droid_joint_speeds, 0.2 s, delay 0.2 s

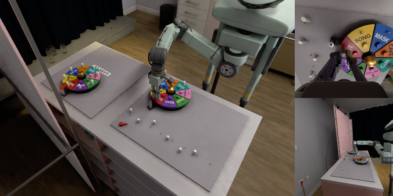R joints 90 110 -77 108 113 -96 107, 606 -234 93, 0 0 -100, -100 -8 0, 11. Torso joints 600. Base. Camera 1236 188 855, -55 -42 -72, -60 80 -1

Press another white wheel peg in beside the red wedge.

[0.00, -0.01, -0.01, 0.01, -0.01, 0.01, 0.01, 1.00, 0.000, 0.000, 0.000, 0.00]
